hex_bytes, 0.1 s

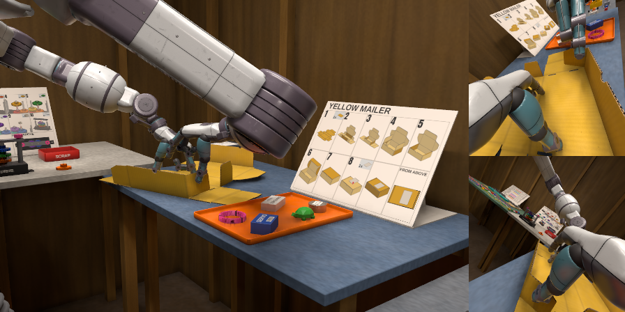R -143 269 1284, -39 88 26, -74 -47 49, 70, tips 23 -4 153, 21 118 155, 8 55 93. L -186 343 1431, -2 99 -13, -98 0 17, 80, tips 22 11 151, 22 -123 155, 9 -54 93. Base. Camera 362, 0 19 98, 100 0 0

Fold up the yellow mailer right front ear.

80F8A38478008008006F280080080080080080080080080080080080080080080073F8008008008087F37F2800800800800800800
